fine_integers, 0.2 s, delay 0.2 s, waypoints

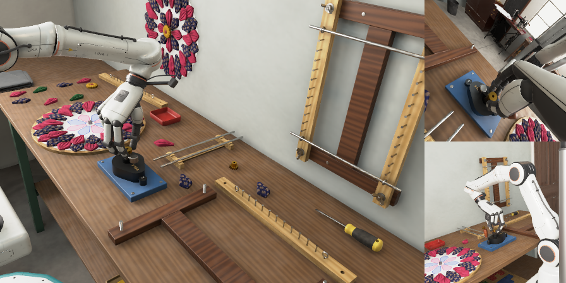R 507 -95 902, 1 1 -100, -96 -28 -1, 24, tips 23 40 177, 34 85 178, 9 86 179, -14 60 80, -31 59 73. Base. Camera 39 -1012 1524, 58 64 -50, 76 -64 5
50685,-9469,90213,-24994,18775,-24,2421,2279,3958,17684,3403,8457,17838,914,8562,17852,-1415,5994,7967,-3089,5915,7276,0,0,0

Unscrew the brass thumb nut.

50618,-9510,90225,-15887,26917,-12,3849,2228,3554,17684,3393,9580,17838,914,9483,17851,-1412,5688,8568,-3048,5699,7956,3,0,-1
